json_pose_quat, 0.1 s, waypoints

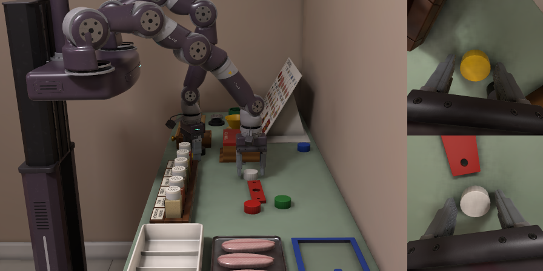R 496 33 24, -1 -1 -100, -100 -6 1, 64. L 298 196 24, -1 0 -100, -47 88 0, 64. Base. Camera 415 -1521 649, -4 95 -31, 100 3 -3
{"right": {"position": [0.496, 0.033, 0.024], "rotation": [0.008, 0.728, -0.685, -0.001], "gripper": 0.064}, "left": {"position": [0.298, 0.196, 0.024], "rotation": [0.003, 0.241, -0.970, 0.000], "gripper": 0.064}, "base": [0.000, 0.000, 0.000]}

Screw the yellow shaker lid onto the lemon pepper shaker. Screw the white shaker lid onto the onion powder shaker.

{"right": {"position": [0.496, 0.033, 0.015], "rotation": [0.006, 0.728, -0.685, 0.000], "gripper": 0.040}, "left": {"position": [0.298, 0.197, 0.015], "rotation": [0.002, 0.242, -0.970, 0.001], "gripper": 0.040}, "base": [-0.001, -0.001, 0.000]}
